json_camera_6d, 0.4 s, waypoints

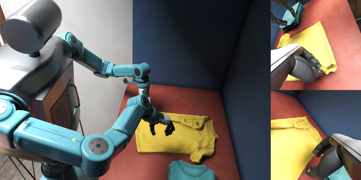R 111 189 980, -1 78 63, 99 -7 10, 42, tips 15 18 125, 21 75 125, 4 75 125. L 36 102 1186, -12 60 79, -41 -76 51, 0, tips 16 -39 124, 22 -54 125, 5 -53 124. Base. Camera 886, 1 -78 -63
{"right": {"position": [0.111, 0.189, 0.980], "rotation": [-0.126, -0.627, 0.768, 0.992, -0.071, 0.105], "gripper": 0.042, "thumb": [0.015, 0.018, 0.125], "index": [0.021, 0.075, 0.125], "middle": [0.004, 0.075, 0.125]}, "left": {"position": [0.036, 0.102, 1.186], "rotation": [-0.904, 0.258, -0.339, -0.408, -0.757, 0.510], "gripper": 0.000, "thumb": [0.016, -0.039, 0.124], "index": [0.022, -0.054, 0.125], "middle": [0.005, -0.053, 0.124]}, "base": [0.000, 0.000, 0.000]}

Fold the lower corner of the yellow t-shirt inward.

{"right": {"position": [0.111, 0.190, 0.981], "rotation": [-0.124, -0.623, 0.773, 0.992, -0.065, 0.106], "gripper": 0.042, "thumb": [0.015, 0.018, 0.125], "index": [0.021, 0.075, 0.125], "middle": [0.004, 0.075, 0.125]}, "left": {"position": [0.034, 0.111, 1.181], "rotation": [-0.903, 0.263, -0.339, -0.405, -0.783, 0.473], "gripper": 0.000, "thumb": [0.020, -0.075, 0.104], "index": [0.019, -0.028, 0.112], "middle": [0.005, -0.042, 0.118]}, "base": [0.000, 0.000, 0.000]}
